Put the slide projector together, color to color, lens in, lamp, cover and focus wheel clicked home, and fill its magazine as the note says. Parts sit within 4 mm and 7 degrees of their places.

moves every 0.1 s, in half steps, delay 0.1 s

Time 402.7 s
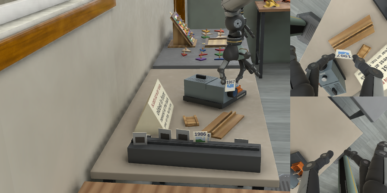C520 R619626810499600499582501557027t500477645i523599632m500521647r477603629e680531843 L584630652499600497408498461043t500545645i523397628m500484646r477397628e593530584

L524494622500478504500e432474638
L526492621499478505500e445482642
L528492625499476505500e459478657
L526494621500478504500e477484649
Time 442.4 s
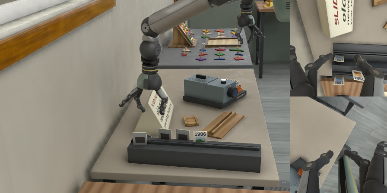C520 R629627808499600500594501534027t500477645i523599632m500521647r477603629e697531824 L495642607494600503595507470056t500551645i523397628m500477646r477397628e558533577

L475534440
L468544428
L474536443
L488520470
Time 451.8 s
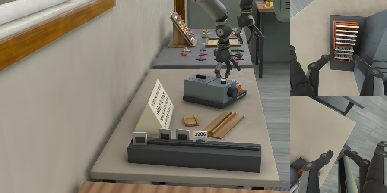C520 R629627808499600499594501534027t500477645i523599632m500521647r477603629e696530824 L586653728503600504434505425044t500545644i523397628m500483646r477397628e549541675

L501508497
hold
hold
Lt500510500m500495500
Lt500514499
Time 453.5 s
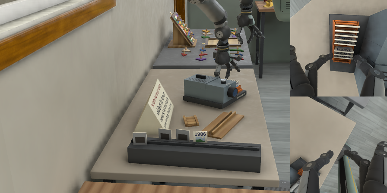C520 R629627808499600499594501534027t500477645i523599632m500521647r477603629e697530824 L586655728504600505434507426054t500550644i523397628m500478646r477397628e548543673

L501488497t500507499
L501472497
L502448499t500502500
L499428494500498500500t500499500e491450492
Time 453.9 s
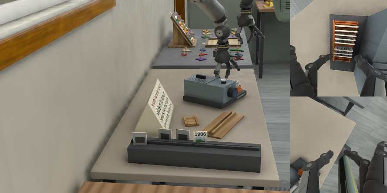C520 R629627808499600499594501534027t500477645i523599632m500521647r477603629e697530824 L586652728504600506434507426058t500554644i523397628m500478646r477397628e548541672

L492418482500494500500t500497501m500499500e485440478
Re498500501 L483426462499488498500t500497501e480448456
L470442439499480498500m500499501e473458433
L460468417500472500500t500498501
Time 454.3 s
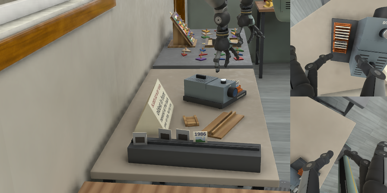C520 R630627808499600499594501534027t500477645i523599632m500521647r477603629e697531824 L584635724504600506437507422057t500553644i523397628m500478646r477397628e544529666

L450488400500466500500
L445502391500462500500
L442506386500462500500e487498372
L443506385498462501500e498494375
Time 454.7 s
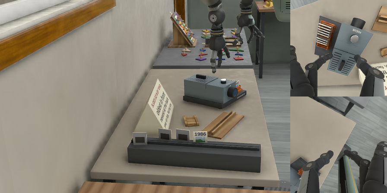C520 R629627808499600499594501534027t500477645i523599632m500521647r477603629e697531824 L574632703503600507459508409056t500551645i523397628m500477647r477397628e538527642

L443504388498460501500e509498371
L443506388499460498500e520500366
L442504386500460500500
L442504386498462501500
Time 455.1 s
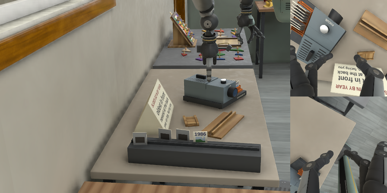C520 R630627808499600499594501534027t500477645i523599632m500521647r477603629e697531824 L561633679501600508488508401056t500551645i523397628m500477647r477397628e540526612

L443506385498462501500
L443506388500462500500e564520383
L443506388500462500500e568524394
L442504386498462501500e568514413
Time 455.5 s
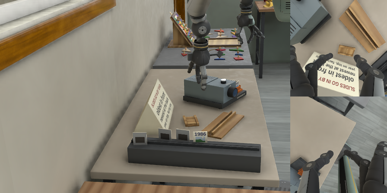C520 R629627808499600499594501534027t500477645i523599632m500521647r477603629e697531824 L549634655499600508517508402056t500551645i523397628m500477647r477397628e552528584

L443504388498462501500
L441506389498462501500
L442506390500462500500
L441504389500460500500
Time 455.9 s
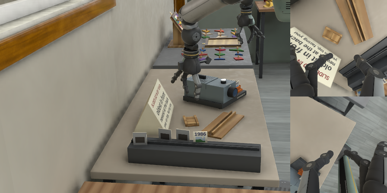C520 R629627808499600499594501534027t500477645i523599632m500521647r477603629e697531824 L535636631497600507544508411056t500551645i523397628m500477647r477397628e567531567

L443504388498460501500
L444504389498460501500
L443504388498460501500
L444506389498462501500
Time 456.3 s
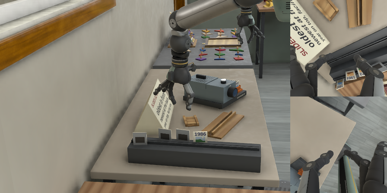C520 R629627808499600499594501534027t500477645i523599632m500521647r477603629e697531824 L522637606495600506569508428056t500551645i523397628m500477647r477397628e576533560

L444506394500464500500
L451504406500468500500
L462504425498474501500
L474504450498482501500
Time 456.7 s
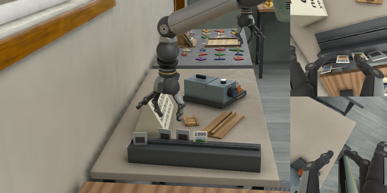C520 R629627808499600500594501534027t500477645i523599632m500521647r477603629e697531824 L510639583495600505586507450056t500551645i523397628m500477647r477397628e576533560

L488504470498490501500
L495500487498494501500
L499498498
hold
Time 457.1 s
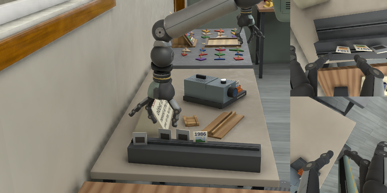C520 R629627808499600500594501534027t500477645i523599632m500521647r477603629e697531824 L505640575494600504591507459056t500551645i523397628m500477647r477397628e574534561

hold
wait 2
L504498502
hold
hold
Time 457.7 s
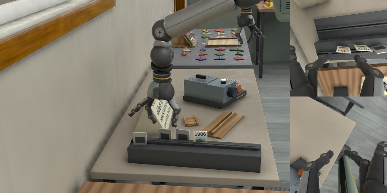C520 R629627808499600500594501534027t500477645i523599632m500521647r477603629e697531824 L505640576494600503591507459056t500551645i523397628m500477647r477397628e574534561

L503498501
hold
L503500501
L503506501
L503512501
L503522501
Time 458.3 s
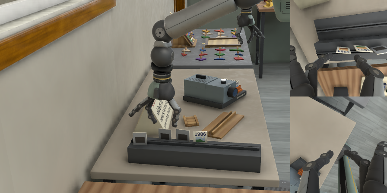C520 R629627808499600500594501534027t500477645i523599632m500521647r477603629e697531824 L506641576494600503591507459056t500551645i523397628m500477647r477397628e574534562

L503530498
L502526499
L503514501
L503504501
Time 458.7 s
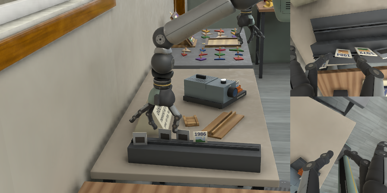C520 R629627808499600500594501534027t500477645i523599632m500521647r477603629e697531824 L506646576494600503591507459056t500551645i523397628m500477647r477397628e572535563

hold
hold
L502498499
hold
hold
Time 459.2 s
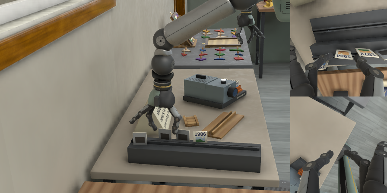C520 R629627808499600500594501534027t500477645i523599632m500521647r477603629e697531824 L506647576494600503591507459056t500551645i523397628m500477647r477397628e572535563

Lt500495500m500505500
Lm500508498
Lm500508498
Lm500508498
Lt500498500m500507498
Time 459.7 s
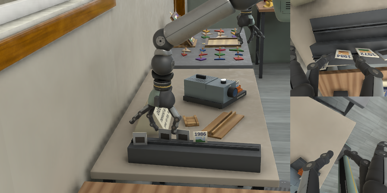C520 R629627808499600500594501534027t500477645i523599632m500521647r477603629e697531824 L506647576494600503591507459046t500547645i523397628m500484646r477397628e572535563

Lt500497500m500507498
Lt500495500
Lt500494499
Lt500493499m500506498
Lt500492499
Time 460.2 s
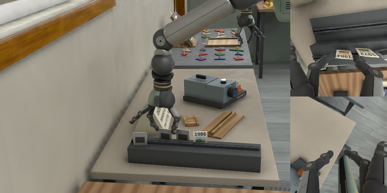C520 R629627808499600500594501534027t500477645i523599632m500521647r477603629e697531824 L506647576494600503591507459044t500547645i523397628m500485646r477397628e572535563

hold
hold
L502492499
L502484499
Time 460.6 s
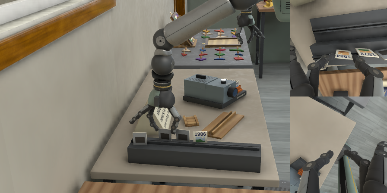C520 R629627808499600500594501534027t500477645i523599632m500521647r477603629e697531824 L506647576494600503591507459044t500545644i523397628m500484646r477397628e572535563

L503466501
L505448504
L509436516500504500500
L518432527500510500500
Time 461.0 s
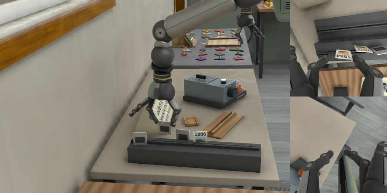C520 R629627808499600500594501534027t500477645i523599632m500521647r477603629e697531824 L506639576494600503591507459044t500545644i523397628m500484646r477397628e575534561

L528438549499516498500
L537452569499522498500
L543472588496530498500
L552488604496536498500
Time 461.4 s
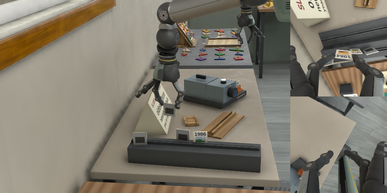C520 R629626808499600500594501534027t500477645i523599632m500521647r477603629e697531824 L512627589495600503584506446044t500545644i523397628m500484646r477397628e579532558

L558496610498536497500
L560498613498538497500
L560498613498540497500e457494529
Re497496502 L560500613498540497500e447490540
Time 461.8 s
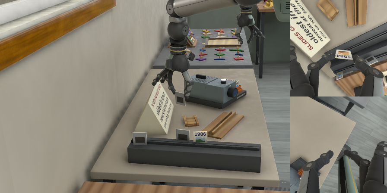C520 R629627808499600500594501534027t500477645i523599632m500521647r477603629e697531824 L525626613497600501565503424044t500545644i523397628m500484646r477397628e575532561

L559500611498538497500e440492548
L557498612498538497500e434494558
L560498613498538497500e429492573
L560498613496538498500e423492588
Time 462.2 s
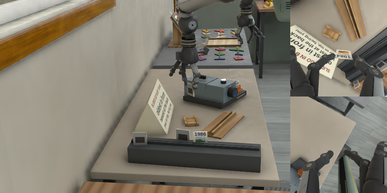C520 R629627808499600500594501534027t500477645i523599632m500521647r477603629e697531824 L537626637499600499540500408044t500545644i523397628m500484646r477397628e563530571

L560500613497538499500e425484603
L559500611499538498500e431476618
L557498612499538498500e438470634
L558498610497536499500e450472646
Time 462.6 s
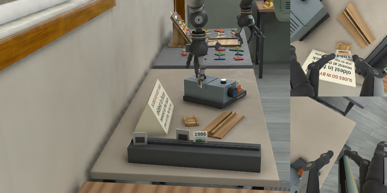C520 R629627808499600500594501534027t500477645i523599632m500521647r477603629e697530824 L550626662500600497511497401044t500545644i523397628m500484646r477397628e546527594

L560498609496538500500
L560498613498540501500e478492651
L559500611498538501500e495476657
L559498611498538501500e509478654
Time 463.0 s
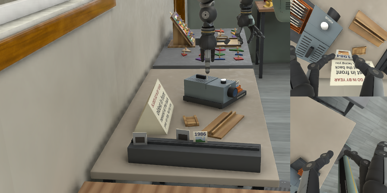C520 R629627808499600499594501534027t500477645i523599632m500521647r477603629e697531824 L562626686497600494482494402044t500545644i523397628m500484646r477397628e538523627

L558498610498538501500e521492642
L560500609497538499500
L559502607496538500500
L555508600498536501500e547524611
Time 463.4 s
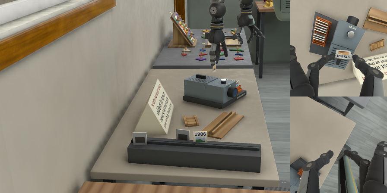C520 R629627808499600499594501534027t500477645i523599632m500521647r477603629e697530824 L574626711495600492455490411044t500545644i523397628m500484646r477397628e542520660

L548522588498532501500e543532591
L539540568498524501500e545538578
L524552546501516502500e537536557
L516558528502510499500
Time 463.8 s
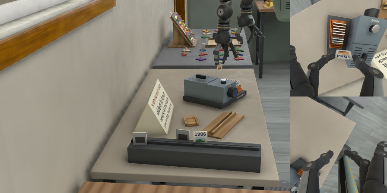C520 R630627808499600499594501534027t500477645i523599632m500521647r477603629e697531824 L584633729492599490437488423044t500545644i523397628m500484646r477397628e553526682

L507556512502506499500
L503550501
L502530499
L501514497
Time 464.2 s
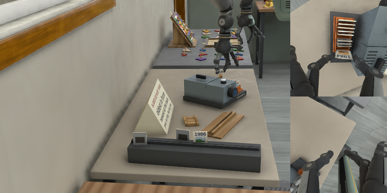C520 R629627808499600499594501534027t500477645i523599632m500521647r477603629e696530824 L585645732492599491434488426044t500545644i523397628m500484646r477397628e557534687

hold
hold
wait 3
L500498496
hold
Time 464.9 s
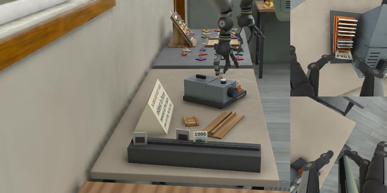C520 R629627808499600499594501534027t500477645i523599632m500521647r477603629e697530824 L585646732492599491434488426044t500545644i523397628m500484646r477397628e557536687

L500498496
hold
hold
L507502492
L509504488503500501500
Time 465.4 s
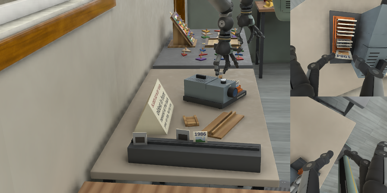C520 R629627808499600499594501534027t500477645i523599632m500521647r477603629e697530824 L585646732492599491434488426044t500545644i523397628m500484646r477397628e556536687

L506508490
L503512494
L502510499
L503506501
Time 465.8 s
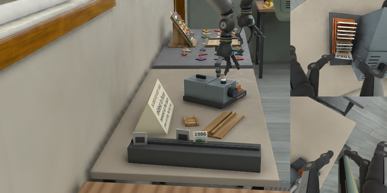C520 R629627808499600499594501534027t500477645i523599632m500521647r477603629e697530824 L586648730492599492434489426044t500545644i523397628m500484646r477397628e556537686

L500508496508500493500
L495510491514500488500
L492514486515500487500
L493518488514500488500
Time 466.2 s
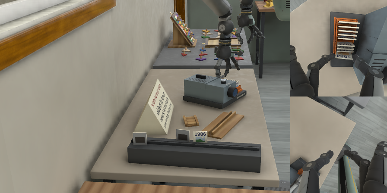C520 R630627809499600499594501534027t500477645i523599632m500521647r477603629e697530824 L586650730497600497434496425044t500545644i523397628m500484646r477397628e553539682

L496516493509500492500
L500512496507500496500
L502506496
L501502497
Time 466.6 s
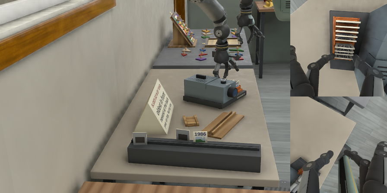C520 R629627808499600499594501534027t500477645i523599632m500521647r477603629e697530824 L585654729503600505434506425044t500545644i523397628m500484646r477397628e549542674

hold
hold
Lt500510500m500495500
Lt500514498m500496499
